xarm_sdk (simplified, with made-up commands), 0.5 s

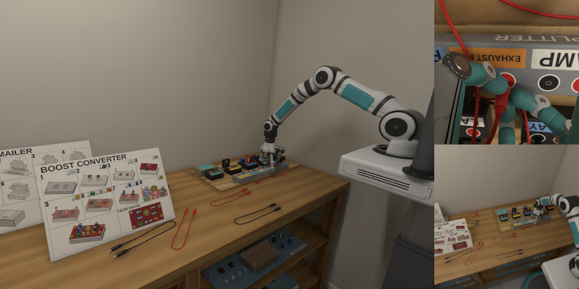R 686 -43 55, 3 -10 -99, 82 57 -3, 9, tips 0 -12 132, 102 -33 138, 7 10 131, -8 11 132, -107 -35 135. Base. Camera -198 1065 570, 75 -59 -28, -61 -79 4
arm.set_servo_cartesian([685.7, -42.5, 55.0, -178.0, 5.8, 125.0])
arm.set_gripper_position(49)
arm.move_thumb(0.0, -12.4, 132.2)
arm.move_index(101.6, -32.8, 137.6)
arm.move_middle(7.1, 9.6, 131.0)
arm.move_ring(-7.9, 10.9, 131.9)
arm.move_little(-106.8, -35.0, 134.7)
base.move(0.0, 0.0, 0.0)

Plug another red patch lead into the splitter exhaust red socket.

arm.set_servo_cartesian([684.9, -40.3, 53.2, -177.9, 3.9, 125.0])
arm.set_gripper_position(37)
arm.move_thumb(0.0, -11.4, 131.2)
arm.move_index(101.3, -32.7, 137.8)
arm.move_middle(6.7, 9.3, 130.7)
arm.move_ring(-7.2, 9.5, 130.7)
arm.move_little(-106.6, -35.0, 135.0)
